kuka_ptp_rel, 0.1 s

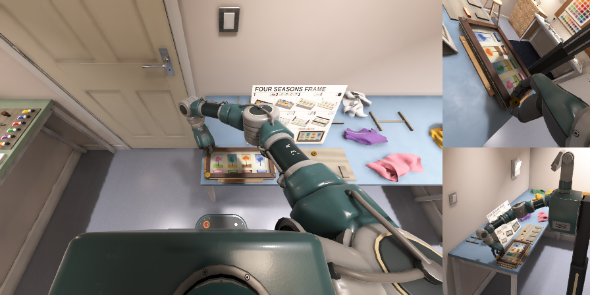R joints 67 -6 -99 47 93 -103 -155, 469 61 843, 1 0 -100, -86 -51 -1, 16, tips 15 32 124, 24 62 125, 6 64 125, -10 43 56, -22 41 51. Torso joints 791. Base. Head 0 62. Camera 119 -1 1493, 47 0 -88, 0 -100 0

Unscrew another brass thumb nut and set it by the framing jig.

GRIP(1.0)
SET_thumb({thumb_x 0.0, thumb_y 1.8, thumb_z 0.0})
SET_middle({middle_x 0.1, middle_y -1.0, middle_z 0.0})
